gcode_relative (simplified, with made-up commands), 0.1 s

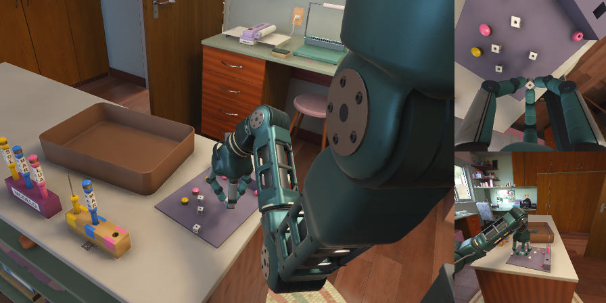R 287 -345 66, 0 0 -100, -99 16 0, 15, tips 0 -17 151, 14 8 151, -13 7 151. Base. Camera 158 244 614, 20 -80 -56, -96 -28 6

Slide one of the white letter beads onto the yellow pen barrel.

G91 G1 X17.2 Y7.8 Z13.5 A-0.1 B0.0 C0.7 S0.1
M100 (index) -1.1 -1.3 -0.4
M100 (middle) 1.1 -0.8 -0.3
